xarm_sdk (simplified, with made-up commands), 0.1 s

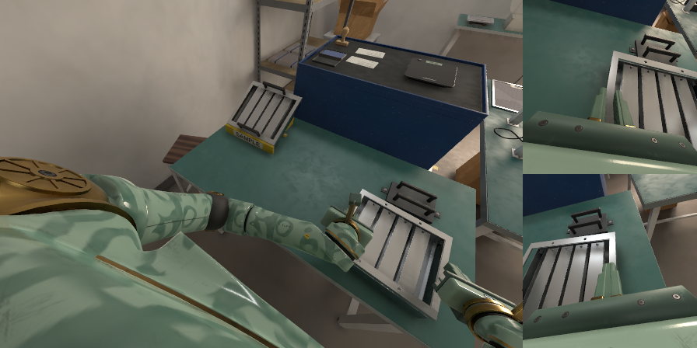R 478 -270 86, 81 6 -59, 7 -100 -1, 0. L 496 -30 63, 80 -7 -60, -8 -100 0, 14. Base. Head 35 52. Camera 145 43 573, 50 35 -79, 57 -82 0
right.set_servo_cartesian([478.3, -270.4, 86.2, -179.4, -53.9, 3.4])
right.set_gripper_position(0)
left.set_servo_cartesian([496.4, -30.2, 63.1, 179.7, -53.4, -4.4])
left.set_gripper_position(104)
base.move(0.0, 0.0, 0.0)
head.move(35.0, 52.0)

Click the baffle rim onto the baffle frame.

right.set_servo_cartesian([478.6, -270.6, 82.7, -179.4, -53.9, 3.3])
right.set_gripper_position(1)
left.set_servo_cartesian([496.8, -30.3, 61.1, 179.3, -53.4, -4.1])
left.set_gripper_position(2)
